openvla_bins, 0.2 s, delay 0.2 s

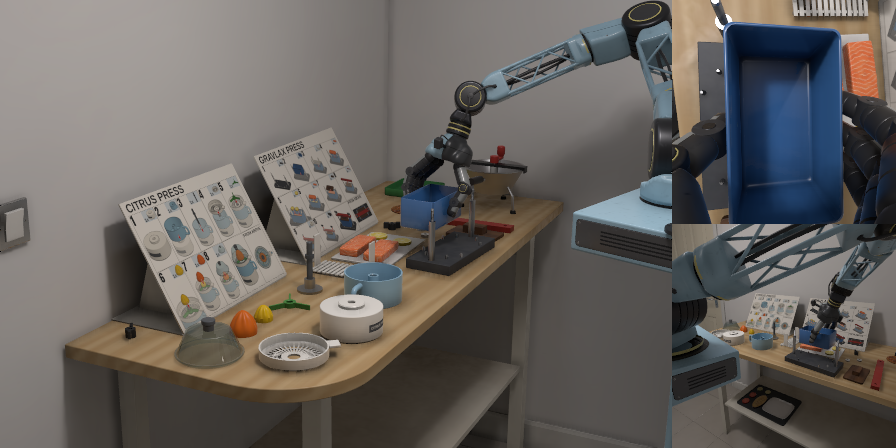R 245 -57 2554, -34 94 2, -80 -30 52, 90, tips 0 -59 176, 30 54 178, 0 54 178, -30 54 178. Base. Camera 813, 0 -96 -28

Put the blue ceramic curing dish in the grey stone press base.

140 138 127 128 128 128 126 128 128 128 128 128 128 128 128 128 128 128 128 128 128 128
